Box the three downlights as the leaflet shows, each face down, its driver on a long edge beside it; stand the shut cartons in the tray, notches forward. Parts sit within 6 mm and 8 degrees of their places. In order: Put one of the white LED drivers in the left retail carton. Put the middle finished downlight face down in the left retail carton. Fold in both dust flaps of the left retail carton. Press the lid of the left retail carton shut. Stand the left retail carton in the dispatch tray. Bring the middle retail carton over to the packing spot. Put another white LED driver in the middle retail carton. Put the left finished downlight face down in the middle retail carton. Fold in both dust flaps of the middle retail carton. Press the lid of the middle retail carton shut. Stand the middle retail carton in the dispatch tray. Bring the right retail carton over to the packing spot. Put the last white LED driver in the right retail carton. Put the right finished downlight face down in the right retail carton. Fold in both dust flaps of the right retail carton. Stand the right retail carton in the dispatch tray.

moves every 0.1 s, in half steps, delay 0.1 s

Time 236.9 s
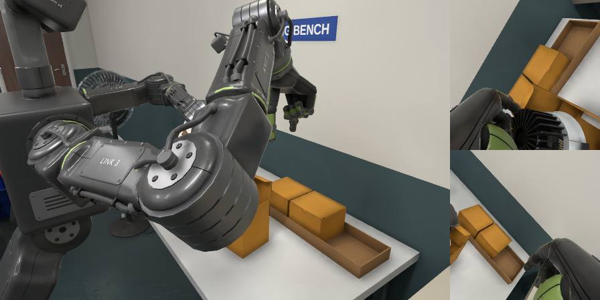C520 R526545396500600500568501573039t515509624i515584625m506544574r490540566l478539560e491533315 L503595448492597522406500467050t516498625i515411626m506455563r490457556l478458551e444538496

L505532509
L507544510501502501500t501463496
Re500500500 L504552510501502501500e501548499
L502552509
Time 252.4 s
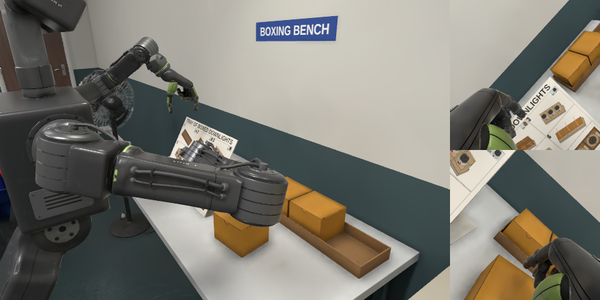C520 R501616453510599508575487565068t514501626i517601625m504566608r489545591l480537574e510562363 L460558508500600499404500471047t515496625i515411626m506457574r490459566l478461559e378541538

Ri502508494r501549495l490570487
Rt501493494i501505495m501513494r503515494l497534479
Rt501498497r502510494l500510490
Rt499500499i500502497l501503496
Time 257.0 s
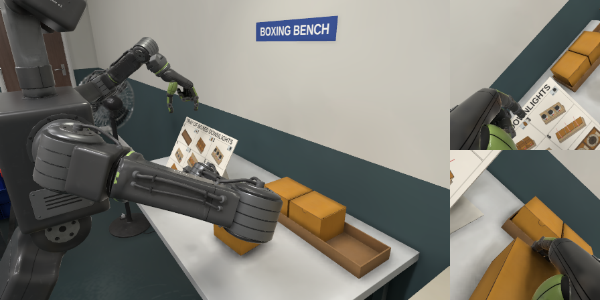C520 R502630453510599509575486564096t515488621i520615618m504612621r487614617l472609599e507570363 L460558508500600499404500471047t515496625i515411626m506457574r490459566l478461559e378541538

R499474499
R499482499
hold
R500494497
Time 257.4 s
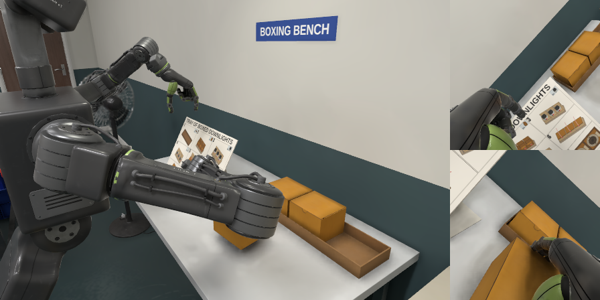C520 R501625453511599509575486564096t515488622i521615618m504613621r487614617l472609599e508568363 L460558508500600499404500471047t515496625i515411626m506457574r490459566l478461559e378541538

Rt498529503
hold
R505492493
R516480482
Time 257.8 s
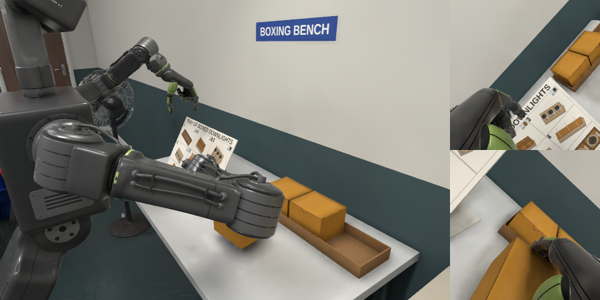C520 R502625453510599509575486564096t515488622i521615618m504613621r487614617l472609599e508568362 L460558508500600499404500471047t515496625i515411626m506457574r490459566l478461559e378541538

R537464469e505468461
R560446459t497528503r501494502e506448444
R580434457500502500500
R595432462500504500500
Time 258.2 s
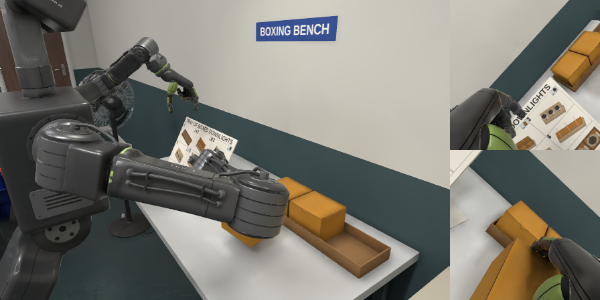C520 R512616446511599509576486564096t515489622i521615618m504613621r487614617l472609599e509558351 L460558508500600499404500471047t515496625i515411626m506457574r490459566l478461559e378541538

R605438470500506500500
R611446480500508500500
R617454486500508500500
R621464488500508500500e504476507
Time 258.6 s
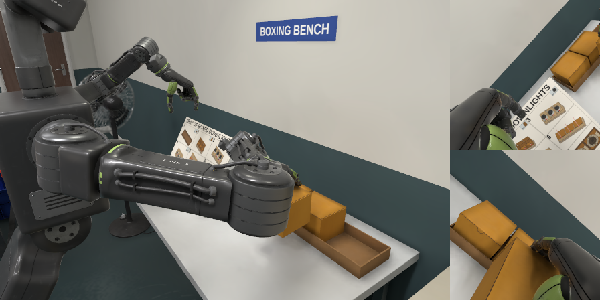C520 R532606441510599508578487561096t514489622i521615618m504613621r488614617l472609599e508553345 L460558508500600499404500471047t515496625i515411626m506457574r490459566l478461559e378541538

R621476488500508497500e506482519
R622486486500508497500
R618494485501506499500
R614500483501506499500
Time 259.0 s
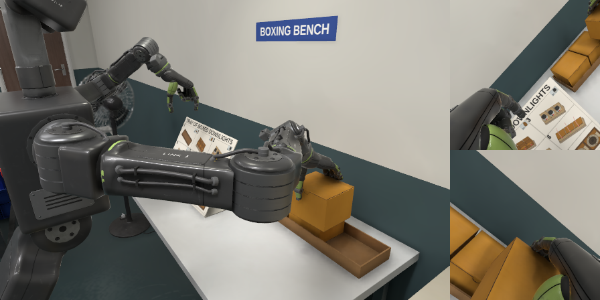C520 R563601438510599507582488556096t514489622i521615618m504613621r488614617l472609599e510549350 L460558508500600499404500471047t515496625i515411626m506457574r490459566l478461559e378541538

R596504484
R564504488
R534500493500502497500t498527502i499486504m501488502r500493503
R510500496
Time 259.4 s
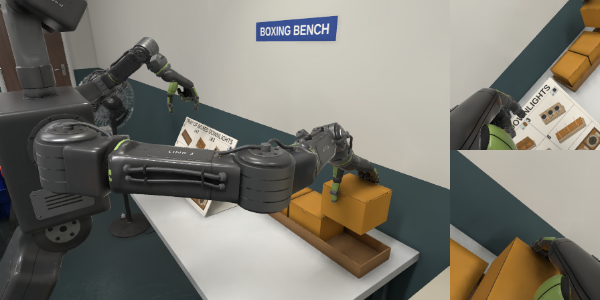C520 R582602435510599507583488554096t514489622i521615618m504613621r488614617l472609599e511551357 L461558508500600499404499471047t515496625i515411626m506457574r490459566l478461559e378541538

hold
Rr500491503
R497496500
R497502500
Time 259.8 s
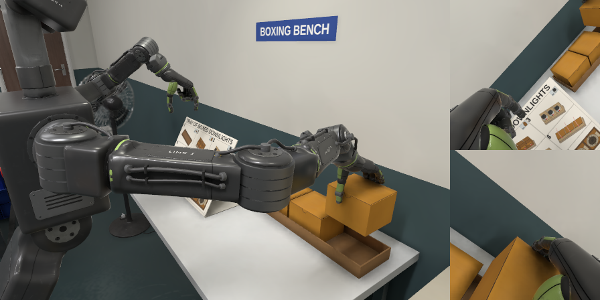C520 R583602435511599508583487554096t514489622i521615617m504613621r487615617l472609599e511551357 L460558508500600499404500471047t515496625i515411626m506457574r490459566l478461559e378541538

R497510500
R497524497
R496540498497500500500
R496552498e499518514
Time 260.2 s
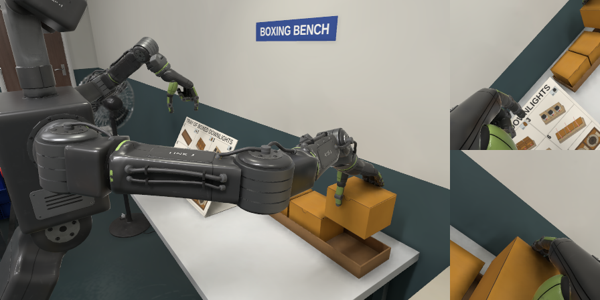C520 R583607435511599507583487554096t515490622i521616617m504614621r487615617l472609599e511554358 L460558508500600499404500471047t515496625i515411626m506457574r490459566l478461559e378541538

R494556500t497525502i500485505m501487502e499520514
R494554500e498524513
R494552500e499526517
R496548498
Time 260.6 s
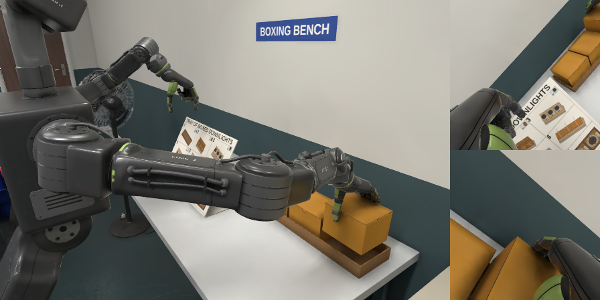C520 R582620435510599506583488554096t515489622i521616617m504613621r487614617l472609599e510559360 L460558508500600499404499471047t515496625i515411626m506457574r490459566l478461559e378541538

R497544500
R497538500
R499528499t496525502r501490503
R499518499
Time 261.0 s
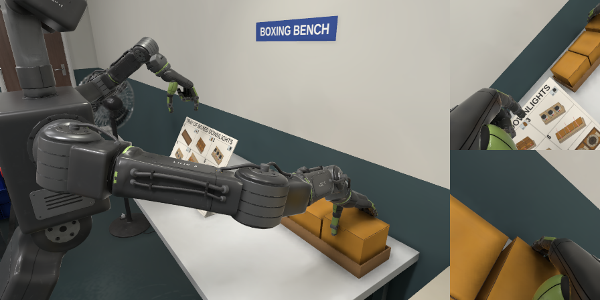C520 R582629435510599506583488554096t515489622i521616617m504613621r487614617l472609599e510563362 L460558508500600499404500471047t515496625i515411626m506457574r490459566l478461559e378541538

R497508500
R496502498
hold
hold
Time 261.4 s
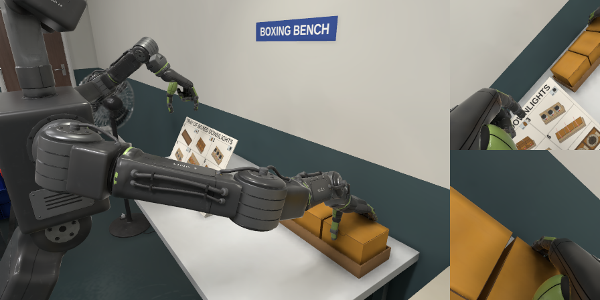C520 R582632435511599506583487554096t515489622i521616617m504613621r487614617l472609599e509564363 L460558508500600499404500471047t515496625i515411626m506457574r490459566l478461559e378541538

Rt498512502i500492503m500493502r500495502 Lt500513499i500487499
Rt501500500i500500501m500500501r500500501 Lt500516498i500483498
Rt500498499i500502499m500502499r500502499l500502498 Li500487498
R497500497499500501500t500496498i500504497m500504497r500504497l500504497
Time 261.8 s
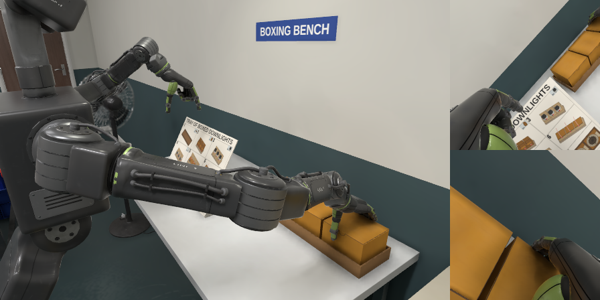C520 R582632435511599506583487554096t515487621i521618617m504616621r487617617l472609599e509564363 L460558508500600499404500471069t515510623i515395624m506457574r490459566l478461559e378541538

R496498498t498492496i500510491m500509491r500509492l500510491
R496492498t502479487i500512490m500514487r501514488l497515485 Lt500501500
R497484497t501479485i500508493m500512490
R497474497t498487489i500503498r500506495
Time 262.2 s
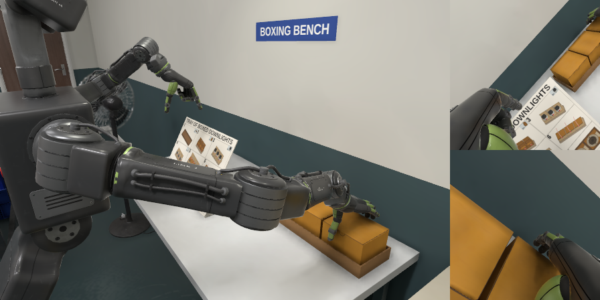C520 R582631435510599506583488554096t516467611i521630607m504629609r488630605l470624585e509563363 L460558508500600499404499471072t515513623i515395624m506457574r490459566l478461559e378541538

R496458498t499496495m500502499
R496440498
R499420499e505458485
R497406500 Le500498500
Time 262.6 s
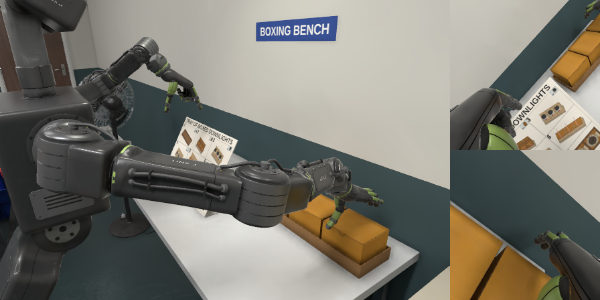C520 R582619435510599506583488554096t515464606i521630607m504631608r487631604l469626583e510557359 L460558508500600499404500471072t515512623i515395624m506457574r490459566l478461559e378541538

R496394498
R496396498
R497420497
R499448499
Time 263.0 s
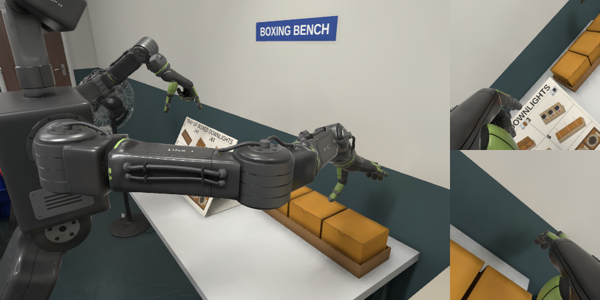C520 R582599434510599506583488554096t515464606i521630607m504631608r487631604l469626583e511548357 L460558508500600499404500471072t515512623i515395624m506457574r490459566l478461559e378541538

R497474500l500500501
hold
hold
hold
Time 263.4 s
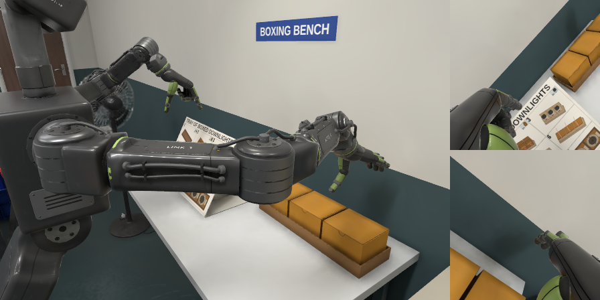C520 R582596434510599506583488554096t515464606i521630607m504631608r487631604l469625583e511547357 L460558508500600499404499471072t515512623i515395624m506457574r490459566l478461559e378541538

hold
hold
L497498500
hold
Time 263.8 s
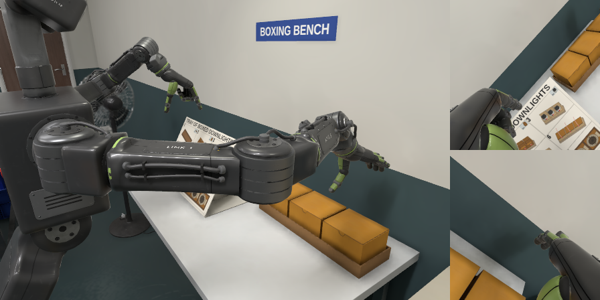C520 R581596434510599506583488554096t515464606i521630607m504631608r487631604l469625583e511547357 L460558508500600499404500471072t515512623i515395624m506457574r490459566l478461559e378541538

R497496500 L497498500
hold
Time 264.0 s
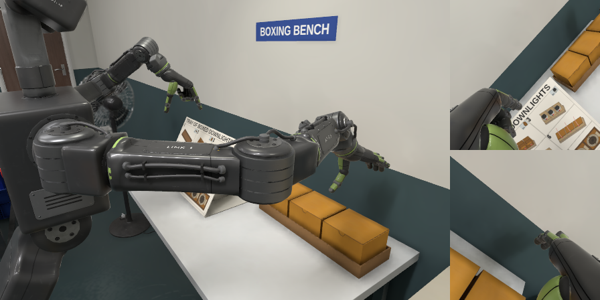C520 R581596434510599506583489554096t515464606i521630607m504631608r487631604l469625583e511547357 L460558508500600499404500471072t515512623i515395624m506457574r490459566l478461559e377541538

hold
hold
hold
hold
hold
hold
hold
hold
R499498499
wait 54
done
